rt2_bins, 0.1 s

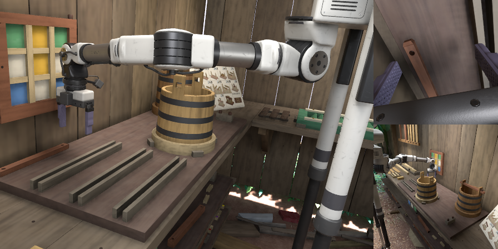R 876 119 113, -1 1 -100, -99 14 1, 100. Base. Camera 277 889 430, 28 -92 -29, -94 -32 10

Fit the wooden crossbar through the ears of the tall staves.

0 129 128 127 128 128 128 24 128 128 128
